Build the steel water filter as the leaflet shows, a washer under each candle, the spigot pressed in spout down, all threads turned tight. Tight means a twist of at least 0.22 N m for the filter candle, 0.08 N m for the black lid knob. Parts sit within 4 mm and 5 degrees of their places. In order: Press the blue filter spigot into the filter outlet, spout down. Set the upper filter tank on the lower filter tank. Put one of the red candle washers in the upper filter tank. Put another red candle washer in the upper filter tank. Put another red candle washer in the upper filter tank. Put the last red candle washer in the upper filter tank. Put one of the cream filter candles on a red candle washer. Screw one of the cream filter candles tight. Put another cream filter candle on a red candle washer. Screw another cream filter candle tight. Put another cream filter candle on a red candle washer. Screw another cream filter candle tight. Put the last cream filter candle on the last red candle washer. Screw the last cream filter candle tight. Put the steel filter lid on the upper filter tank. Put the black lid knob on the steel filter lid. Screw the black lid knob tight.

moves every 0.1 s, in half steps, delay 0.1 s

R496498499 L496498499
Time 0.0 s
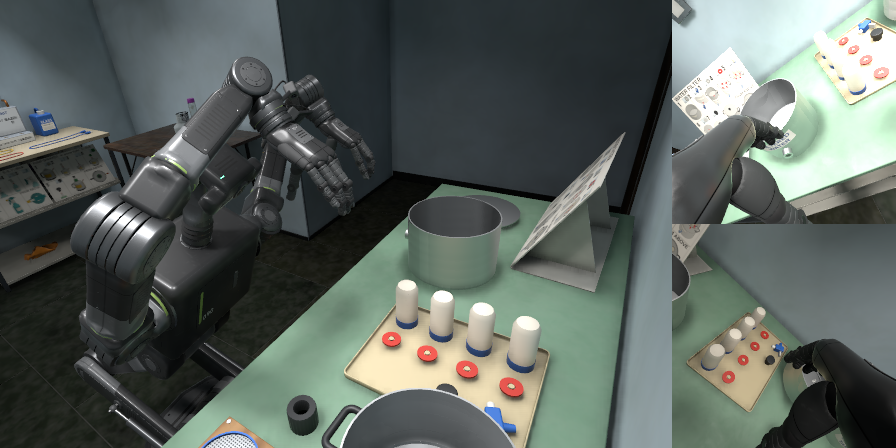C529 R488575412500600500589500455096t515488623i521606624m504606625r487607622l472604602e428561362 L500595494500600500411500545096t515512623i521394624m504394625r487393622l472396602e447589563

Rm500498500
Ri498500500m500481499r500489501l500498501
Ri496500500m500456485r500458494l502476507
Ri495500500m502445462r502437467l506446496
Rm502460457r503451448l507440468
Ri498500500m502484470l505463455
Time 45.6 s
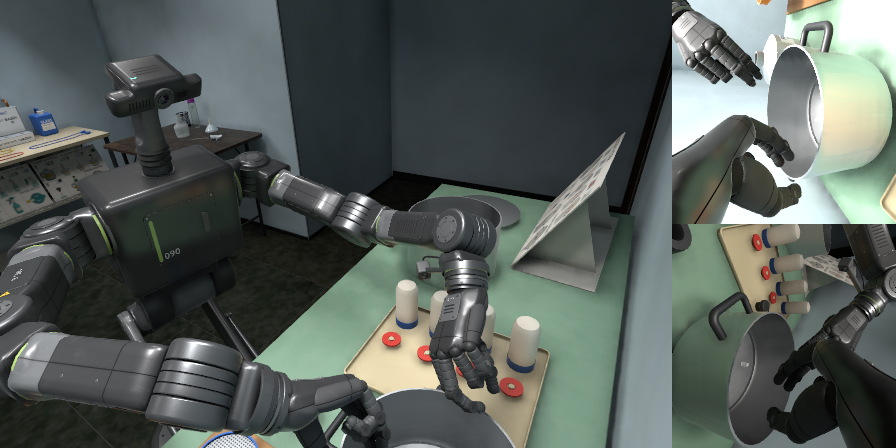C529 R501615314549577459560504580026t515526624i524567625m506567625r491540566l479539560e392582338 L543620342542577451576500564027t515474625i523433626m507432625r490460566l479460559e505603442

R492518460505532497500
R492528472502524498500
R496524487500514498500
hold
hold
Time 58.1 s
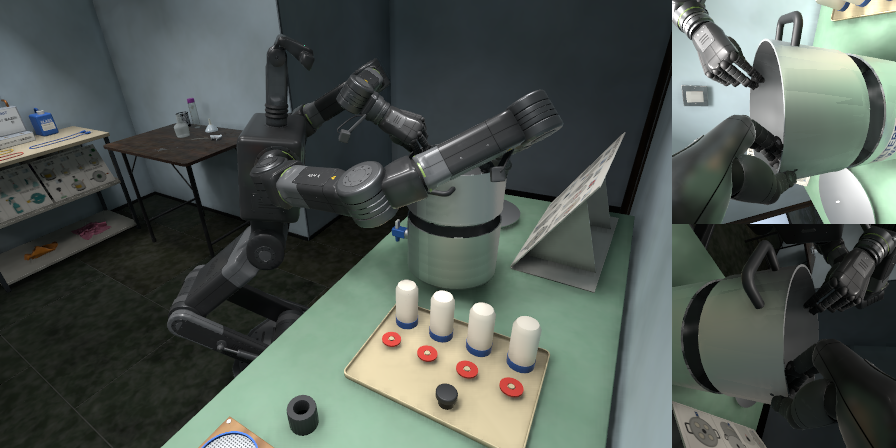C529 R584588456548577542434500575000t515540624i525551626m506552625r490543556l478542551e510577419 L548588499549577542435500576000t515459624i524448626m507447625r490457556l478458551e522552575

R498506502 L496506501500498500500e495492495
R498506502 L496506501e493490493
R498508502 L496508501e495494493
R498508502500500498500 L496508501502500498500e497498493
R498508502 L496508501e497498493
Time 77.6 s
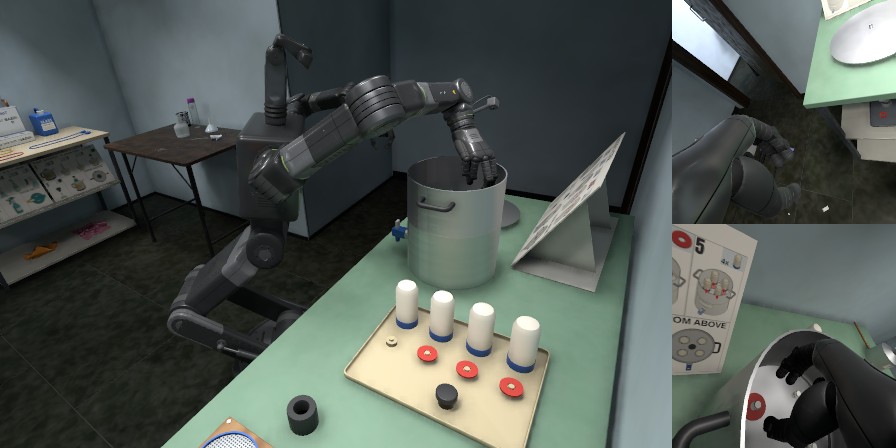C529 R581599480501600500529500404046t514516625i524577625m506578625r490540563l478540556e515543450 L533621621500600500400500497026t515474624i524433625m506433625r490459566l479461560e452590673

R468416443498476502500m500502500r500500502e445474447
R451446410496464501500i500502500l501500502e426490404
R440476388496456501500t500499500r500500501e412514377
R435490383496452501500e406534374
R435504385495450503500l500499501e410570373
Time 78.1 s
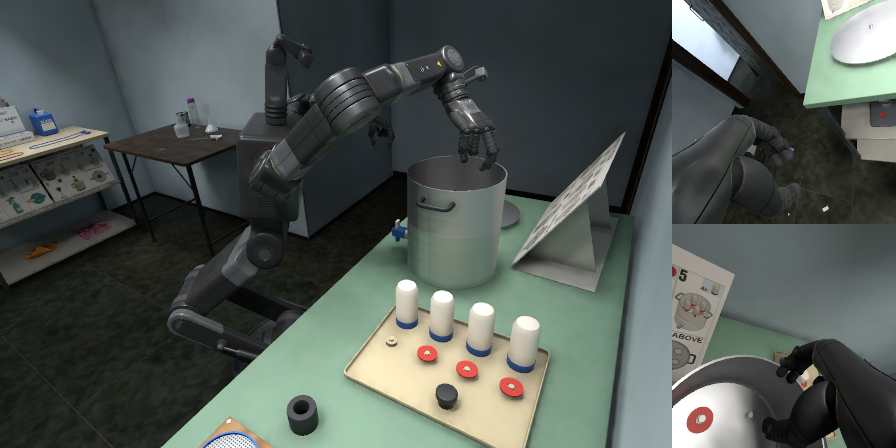C529 R571584461500600497553498415050t515514625i524579625m507579625r490541566l479540559e496543427 L533621620500600500400500497026t515474624i524433625m506433625r490459566l479461560e453590673

R438506389493450503500e413592381
R444516400495458503500e426602404
R454520416496464501500e434596427
R465526436496472501500e451582450
R471532449496478501500e459574463
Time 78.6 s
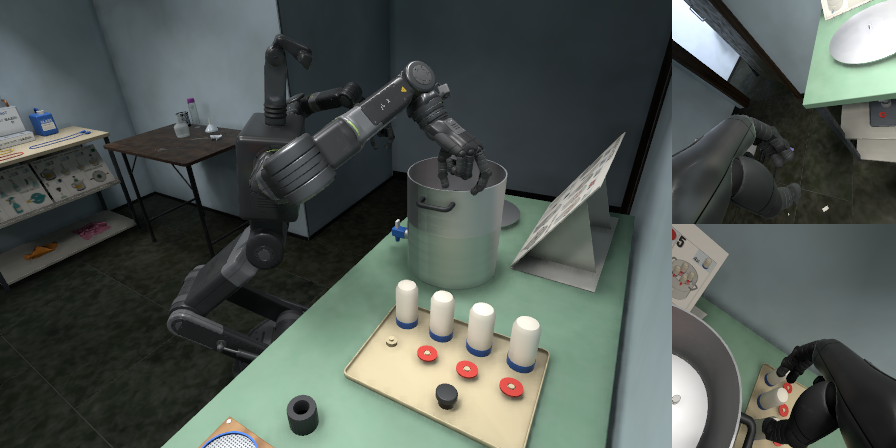C529 R557587436500600493581496441050t515514625i524579625m507580625r490541566l478539560e478566405 L533621620500600500400500497026t515474624i524433625m506433625r490459566l479461560e452590673

R470546445497476504500
R464564434497472504500
R456576420497466504500
R452584416495464503500
R453586414495464505500
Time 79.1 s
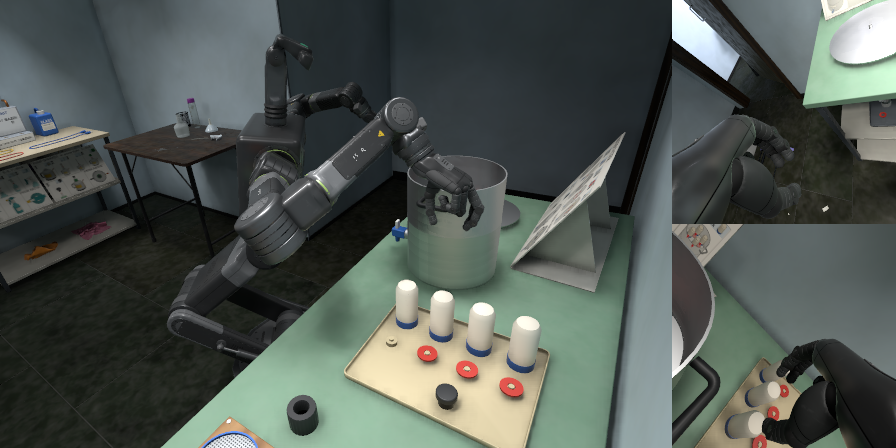C529 R548602420500600490593497463050t515514625i524579625m507580625r490541566l478539560e461590397 L533621620500600500400500497026t515474624i524433625m506433625r490459566l479461560e453590673

R454586416495464505500
R456588420497466504500
R461586427497468504500
R470574445495476503500
R481560465496484501500
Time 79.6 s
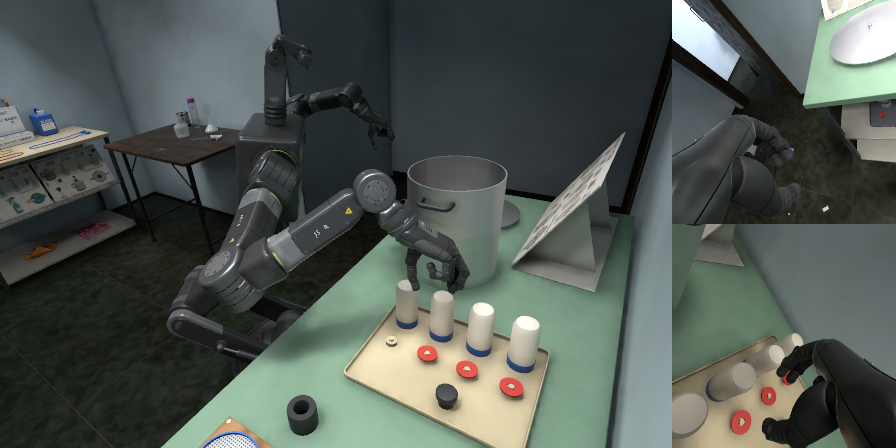C529 R537624400499599487600499491050t515514625i524579625m507580625r490541566l478539560e442610400 L533621620500600500400500497026t515474624i524433625m506433625r490459566l479461560e453590673

R491560482498492502500
R495564491500496502500
R497564495500498500500e480522511
R498558498
R500536500
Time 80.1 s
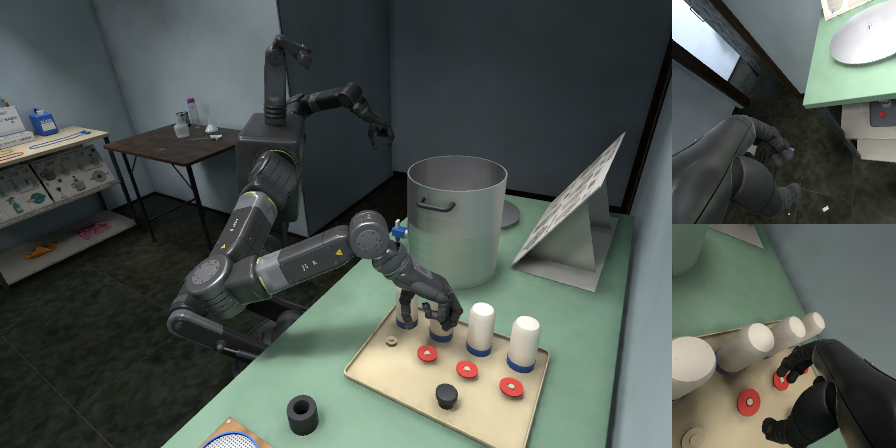C529 R535640396499599486600500497050t515514625i524579625m507580625r490541566l478539560e436614403 L533621620500600500400500497026t515474624i524433625m506433625r490459566l479461560e453590673

hold
hold
hold
hold
hold
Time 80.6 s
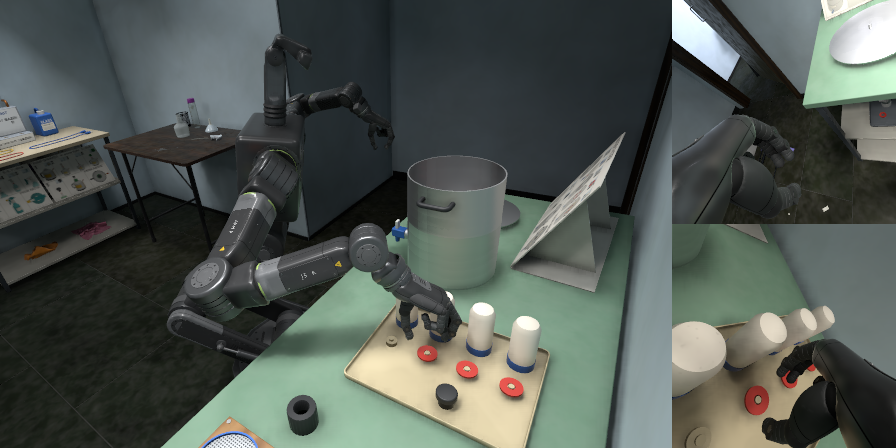C529 R535643396500599486600500497050t515514625i524579625m507580625r490541566l478539560e436615403 L533621620500600500400500497026t515474624i524433625m506433625r490459566l479461560e453590673

R504500503
hold
hold
hold
R500522500
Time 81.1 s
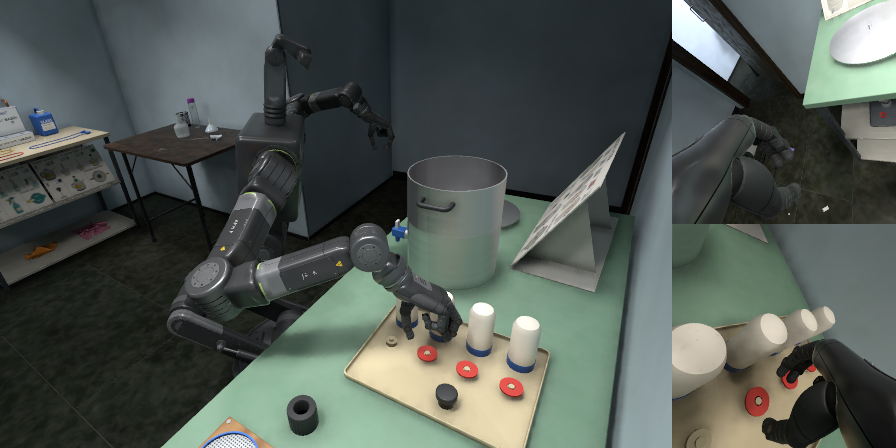C529 R535643396500599486600500497050t515514625i524579625m507580625r490541566l478539560e436614403 L533621620500600500400500497026t515474624i524433625m506433625r490459566l479461560e453590673

R500542500500498500500
R500550500e493508505
R502542500t500503500i500497500m500497500e495512505
R502534500t500505500i500495500m500495500e497508504
R502526500t500505500m500495500e497508504
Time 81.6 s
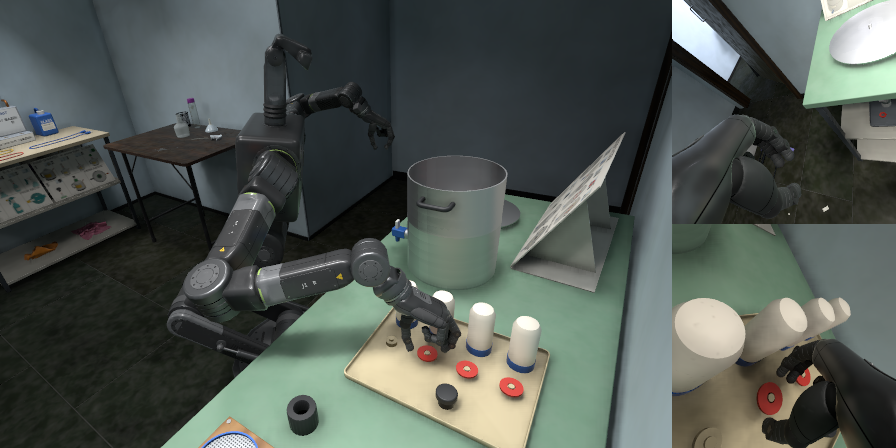C529 R535653396500599486600500498047t515515625i524577625m506578625r490541566l478539560e434616404 L533621620500600500400500497026t515474624i524433625m506433625r490459566l479461560e453590673

R500516500t500505500i500495500m500495500e498502502
R500506500t500505500i500495500m500495500e500504502
Rt500505500i500495500m500495500
Rt499500500i500498500m500495500
Rt500504499i499499500m500499500
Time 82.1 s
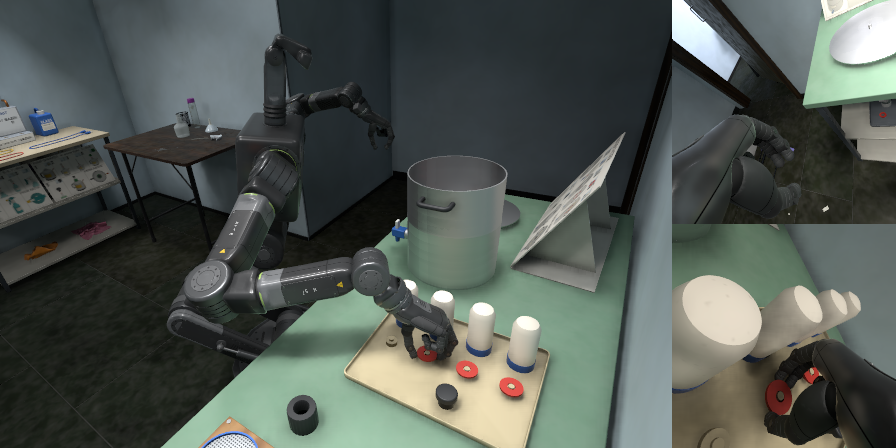C529 R535656396500599486600500498035t515521625i524571625m506571625r490541566l478539560e434617404 L533621620500600500400500497026t515474624i524433625m506433625r490459566l479461560e452590673

Rt500510498i499497499m500498499r500500498l500501498
Rt501512497i499496499r500500497l501500497
Rt501510498m500496498r500500497l501501497
Ri499494499m500495498r500500497l501501497
R502486500r500500497
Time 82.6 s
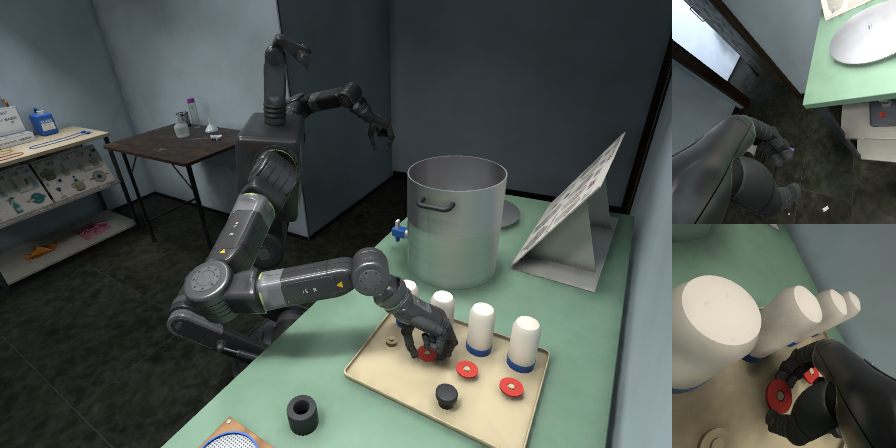C529 R535656396500599486600500498033t515523624i524571625m507571625r490540563l479540557e434617404 L533621620500600500400500497026t515474624i524433625m506433625r490459566l479461560e452590673

R502460500r500500497l500500498
R502438502r500500497l500500498
R500430502e511490494
R502432502r500501497l500501498e515490492
R502434502e517488493
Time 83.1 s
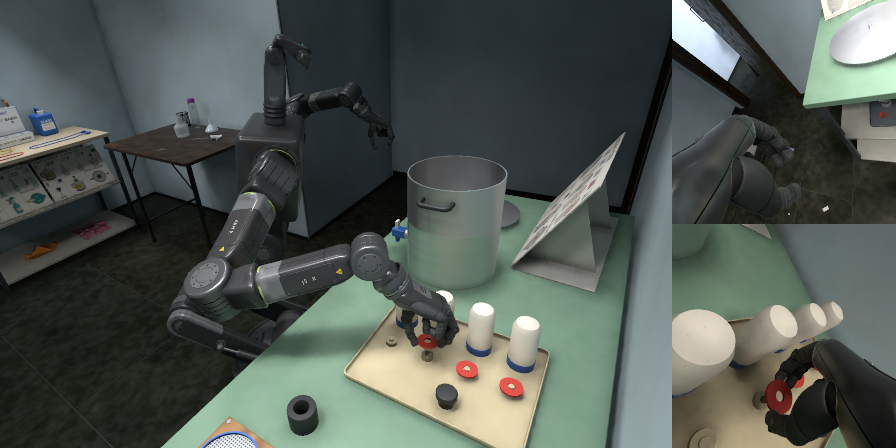C529 R535644396500599486600500498033t515522624i523571625m507571625r490540559l479540553e436615403 L533621620500600500400500497026t515474624i524433625m506433625r490459566l479461560e453590673

R502438502e520482491
R503438505500498502500r499501499l500501498e520484491
R506440513500496502500
R512436524500494500500
R522434542500490500500
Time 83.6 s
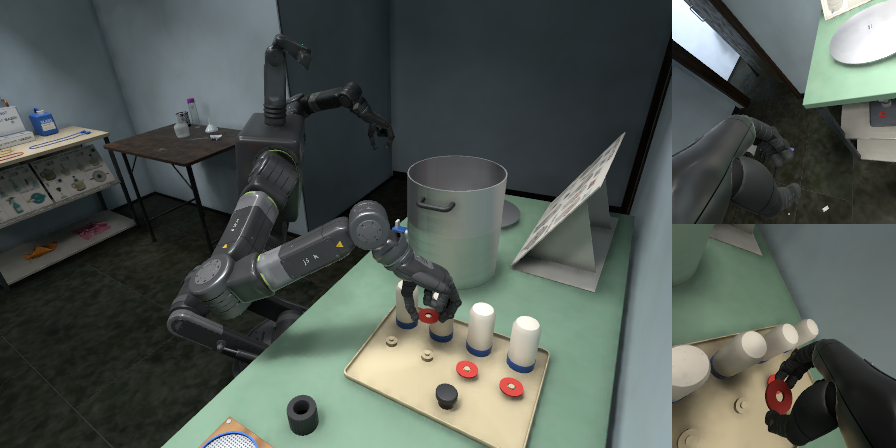C529 R536629397500599486600500500033t515522624i523571625m507571625r490542556l478542551e441610401 L533621620500600500400500497026t515474624i524433625m506433625r490459566l479461560e453590673

R533422562500486500500
R541414577500482500500
R543412588500480500500
R545414590502478500500
R545414590502478500500
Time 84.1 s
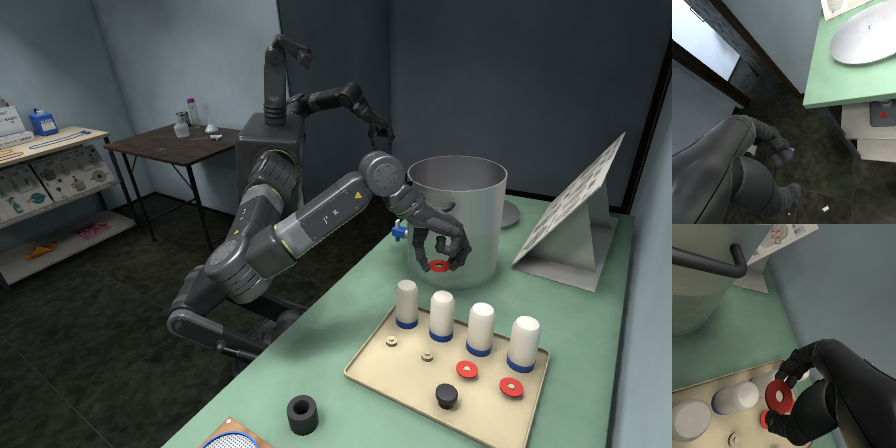C529 R545609414502599486599500514033t515522624i523571625m507571625r490542556l478542551e456595397 L533621620500600500400500497026t515474624i524433625m506433625r490459566l479461560e453590673

R547414590500478500500
R547416592500478500500
R548426596500476500500e566416520
R551438603500474500500
R552454607500474500500
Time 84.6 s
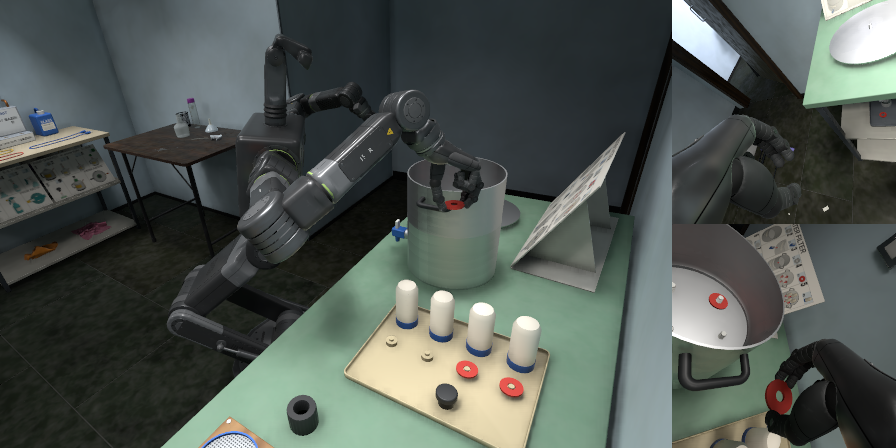C529 R557589438504599487594501533033t515522624i523571625m507571625r490542556l478542551e474574401 L533621620500600500400500497026t515474624i524433625m506433625r490459566l479461560e453590673

R554474607500474500500
R548486596500478498500t500511498i500493499m499495499r500501499
R539492577502482498500t500512498m499494499e546464531
R523496548502488498500t500513498
R509498522
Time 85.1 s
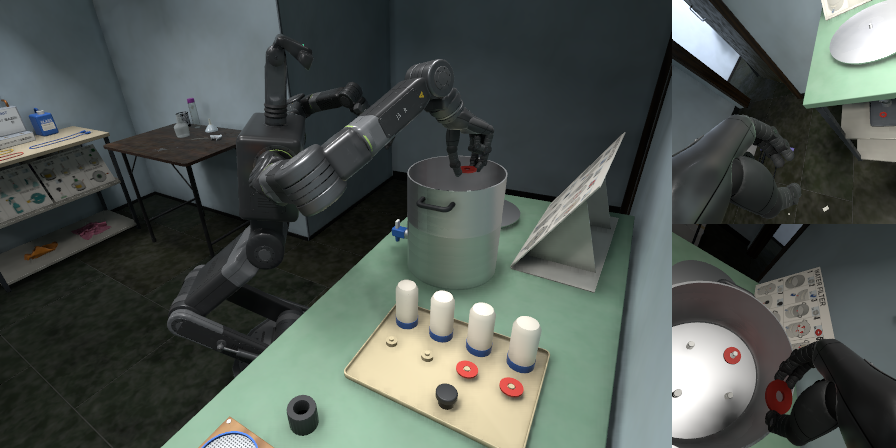C529 R569584461506599488586501551033t515522624i524571625m506570625r490543556l478542551e488562410 L534621620500600500400500497026t515474624i524433625m506433625r490459566l479461560e453590673

R501500504t501509498i499495499m500496499
hold
hold
hold
hold
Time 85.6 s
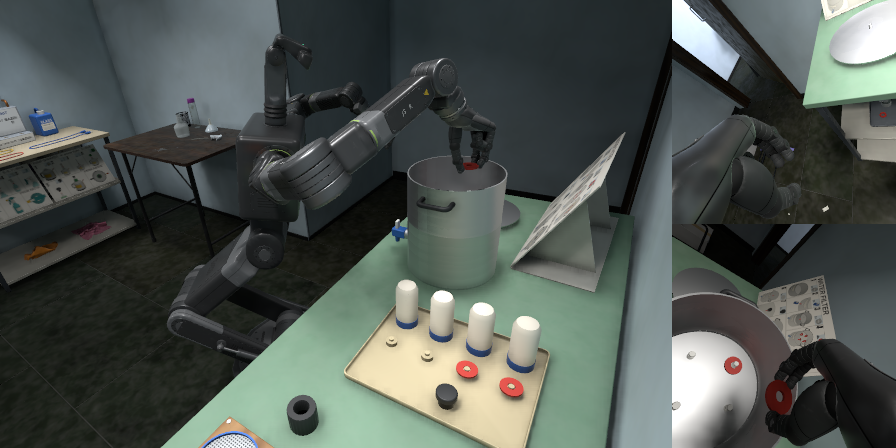C529 R569584463507599488586500552033t515522624i524571626m506570625r490543556l478542550e488562410 L533621620500600500400500497026t515474624i524433625m506433625r490459566l479461560e453590673

R496498497
hold
hold
hold
R498522500
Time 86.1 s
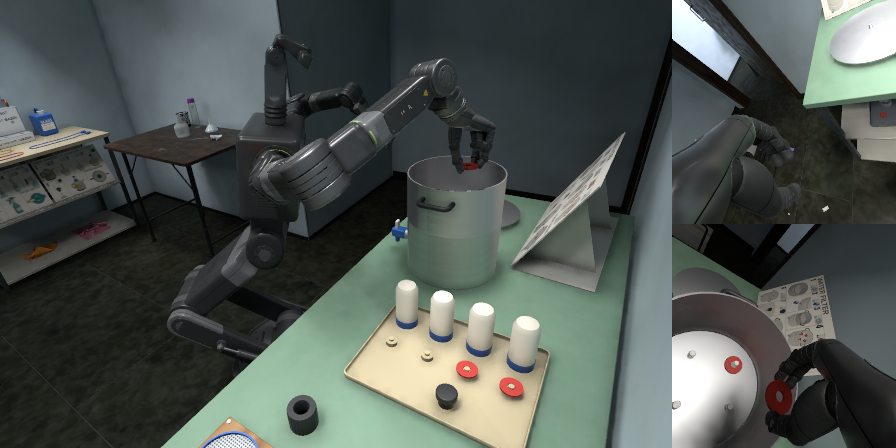C529 R569584462507599488586500552033t515522624i524571626m506570625r490543556l478542550e488562410 L533621620500600500400500497026t515474624i524433625m506433625r490459566l479461560e452590673

R498548500
R498574498
R498586498
R498592500e490530486
R498590500e492528489
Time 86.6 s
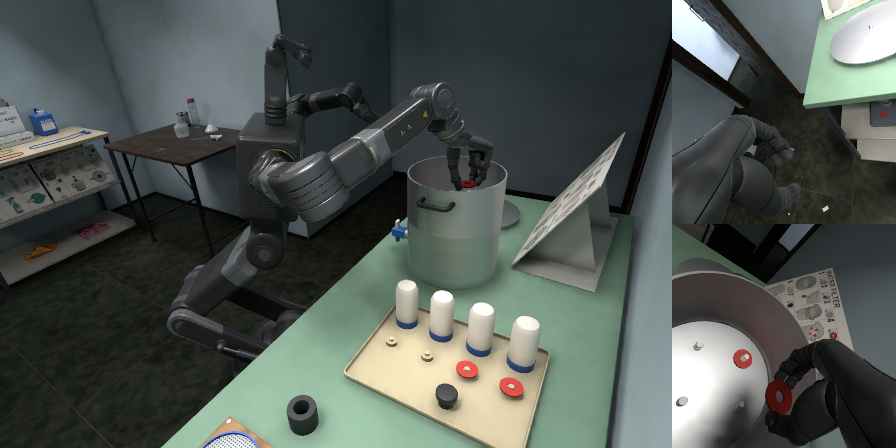C529 R569599462507599488586500552033t515522624i524571626m506570625r490543556l478542550e486570406 L533621620500600500400500497026t515474624i524433625m506433625r490459566l479461560e453590673

R498582500e493524491
R498570500
R500550500
R500532500
R500522500
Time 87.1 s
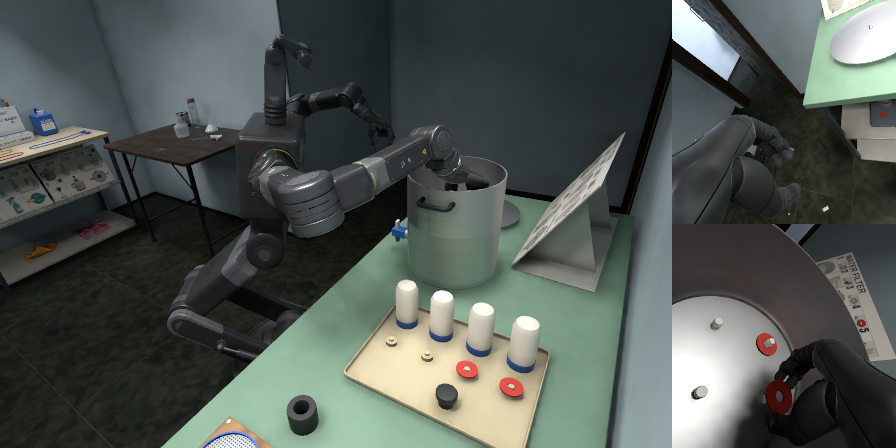C529 R569617462507599488586500552033t515522624i524571626m506570625r490543556l478542550e486574405 L533621620500600500400500497026t515474624i524433625m506433625r490459566l479461560e452590673

R498518500
R498510500
hold
hold
R500504500t500507499i500496499m500497499
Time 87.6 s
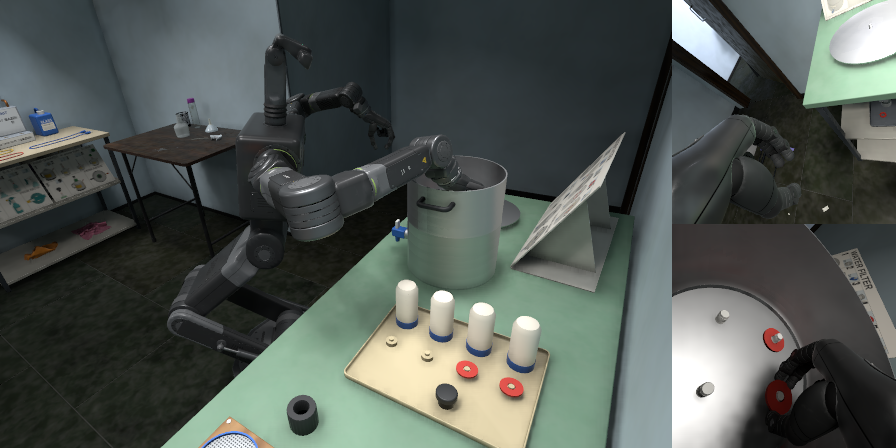C529 R569620462507599488586500552033t515522624i524571626m506570625r490543556l478542550e485575405 L533621620500600500400500497026t515474624i524433625m506433625r490459566l479461560e452590673

R500508500t500502500i500499500m500499500
Rt500499500i500501500m500501500
Rt500499500i500502500
R498500500t500499500i500503500m500502500
R498494500t500498500i500503500m500503500
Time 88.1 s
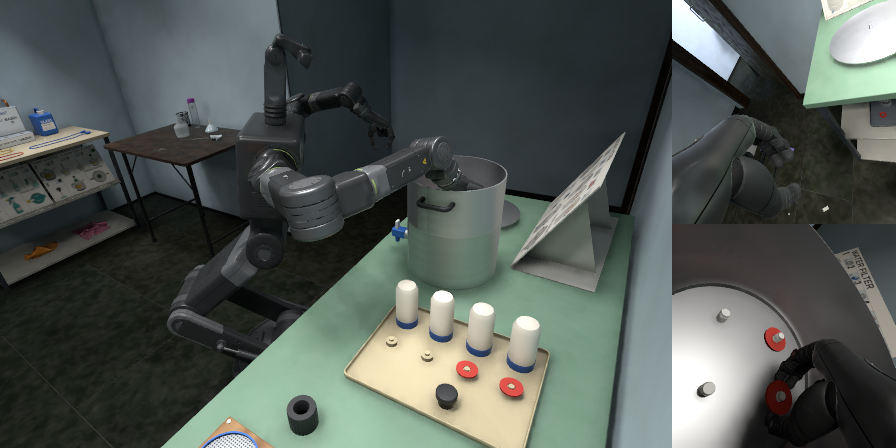C529 R569621462507599488586500552037t515520624i524572625m506572625r490543556l478542550e486576405 L533621620500600500400500497026t515474624i524433625m506433625r490459566l479461560e452590673

R498468500t500495500i500506500m500505500r500499501l500499501
R500438500t500497500r500499502l501497503
R500410500m500503500r500500505l500499504
R498394500r500499504l500499503e506462513
R498388500r500499507l501499505e506456515
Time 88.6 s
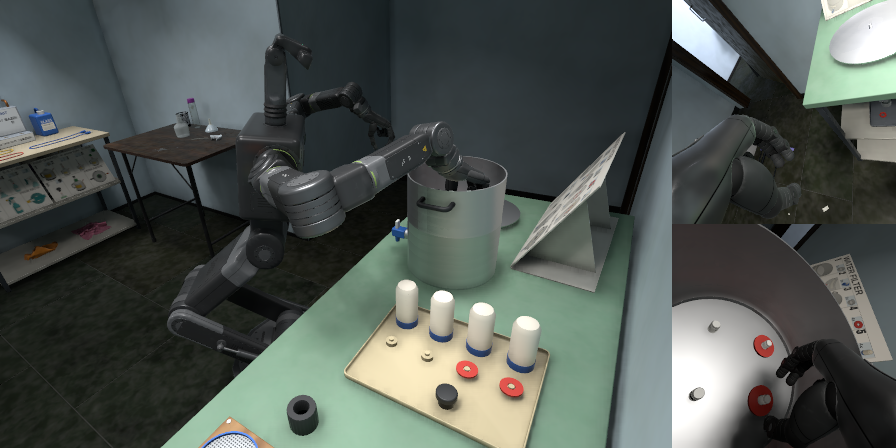C529 R569608462507599488586500552046t514517624i524578625m506577625r490542559l478540554e486571406 L533621620500600500400500497026t515474624i524433625m506433625r490459566l479461560e452590673

R500388500l501499504e509456518
R500402500r500499504l501500504e511462518
R498422500i500499500r500500502e508468515
R498454500r500500501
hold
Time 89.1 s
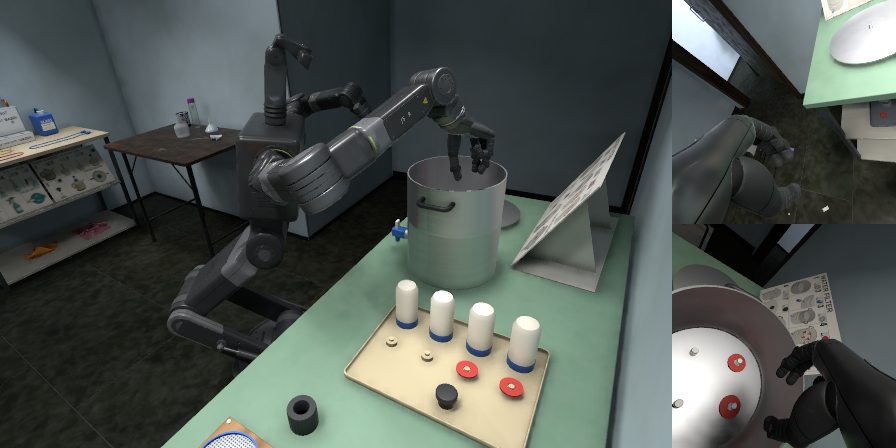C529 R569585462507599488586500552046t514516624i524577625m506577625r490540566l479539559e488562409 L533621620500600500400500497026t515474624i524433625m506433625r490459566l479461560e452590673

hold
R500498500
hold
R498494500 L498494500
R496484499e508506499 L498484500e498488500
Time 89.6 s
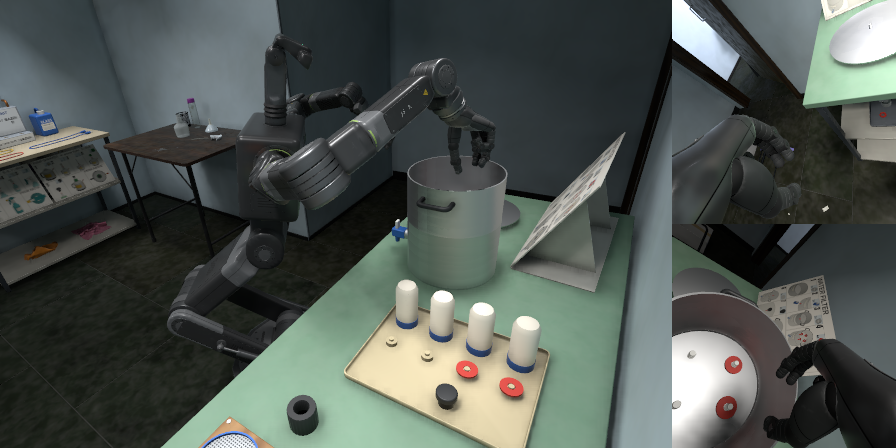C529 R569584462507599488586500552046t514516624i524577625m506577625r490540566l479539559e488562410 L533621620500600500400500497026t515474624i524433625m506433625r490459566l479461560e452590673

R496470499e512502500 L498470500e496472499
R496458497500500498500e510490500 L498458500500500498500e496456499
R496450497e510478503 L498450500e496450499
R496440499e511474508 L498442500e500448498
R498446500e511472508 L498446500e500452498
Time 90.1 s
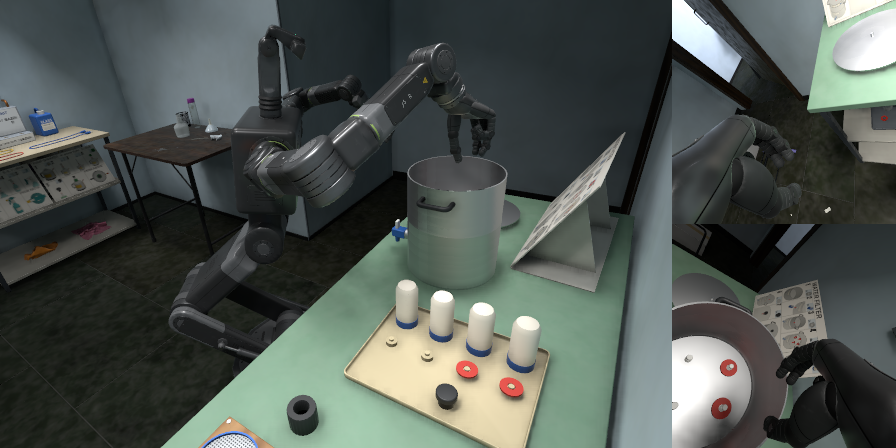C529 R568574462508599488586499552046t514516624i524577625m506577625r490540566l479539559e491559410 L533611620501600500400501497026t515474624i524433625m506433625r490459566l479461560e452580673

R500458500e505472507 L498456500e500458500
R502466500e503472505 L500466500e498462500
R500466500e503474505 L500464498e500464500
R498466500e503476505 L500464498e498464500
R498468498e502474502 L498466500e498466500
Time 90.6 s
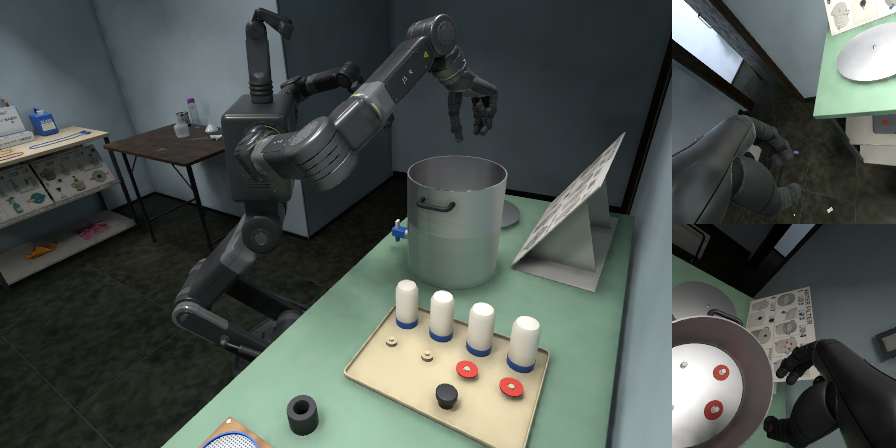C529 R568564462508599488585499552046t514516624i524577625m506577625r490540566l479539559e492552412 L533601620501600500400501497026t515474624i524433625m506433625r490459566l479461560e452570672

R500468500e504474503 L500468500e498468500
R500468500e504474503 L500470500e500470500
R500466500e506472503 L500466500e500470500
R500464500e503472505 L500464500e500470498
R500466500e505472505 L500466500e502470498
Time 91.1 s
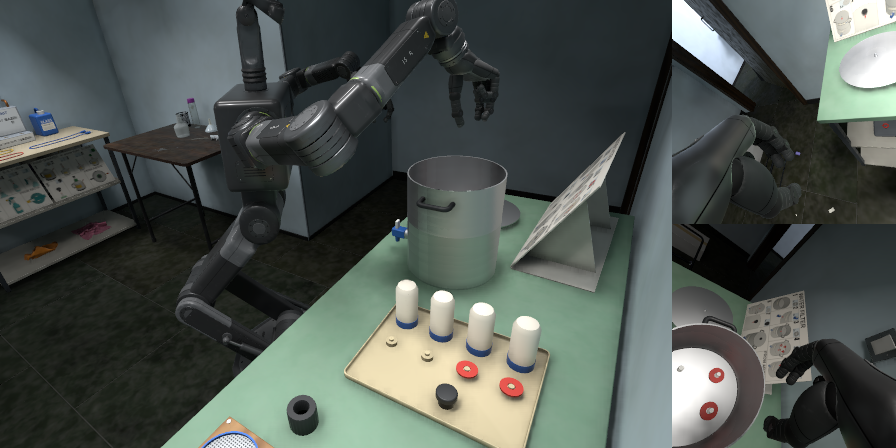C529 R568556462508599488586499552046t514516624i524577625m506577625r490540566l479539559e492546413 L533593620501600500400501497026t515474624i524433625m506433625r490459566l479461560e452562672

R500468500e505476505 L500466500e502472498
R500470498e505476505 L500468500e502472498
R500470498e506476503 L500468500e502472498
R500468500e505476505 L500466498e502468498
R500462500e509474507 L500464498500500502500e502466498
